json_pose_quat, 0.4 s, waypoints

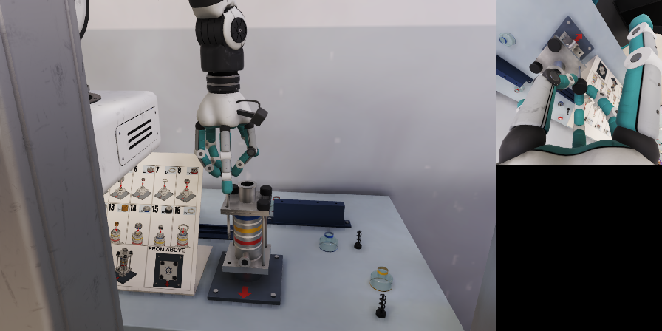R 343 -167 272, 0 0 -100, 13 99 0, 19, tips 0 -18 146, 100 -33 140, 10 15 146, -10 14 146, -101 -33 139. Base. Camera -326 -287 520, 94 11 -34, 11 -99 -1
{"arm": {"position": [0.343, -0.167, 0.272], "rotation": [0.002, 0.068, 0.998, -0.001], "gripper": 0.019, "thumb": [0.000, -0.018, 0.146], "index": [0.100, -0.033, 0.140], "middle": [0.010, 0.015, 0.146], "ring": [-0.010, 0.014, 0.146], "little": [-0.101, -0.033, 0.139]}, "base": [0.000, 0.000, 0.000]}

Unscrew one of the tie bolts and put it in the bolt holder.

{"arm": {"position": [0.345, -0.169, 0.372], "rotation": [0.000, 0.072, 0.997, 0.002], "gripper": 0.004, "thumb": [0.000, 0.000, 0.135], "index": [0.092, -0.030, 0.144], "middle": [0.001, 0.000, 0.136], "ring": [0.000, 0.001, 0.137], "little": [-0.095, -0.030, 0.143]}}
